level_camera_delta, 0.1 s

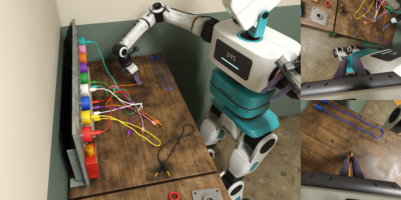R -71 933 1237, 31 93 21, 55 0 -84, 12. L 421 614 742, -23 91 34, -48 -41 78, 28. Base. Camera 953, 0 65 76, 100 0 0

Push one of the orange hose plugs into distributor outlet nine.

R500485501500505500488 L500500500500500500501 B500500500
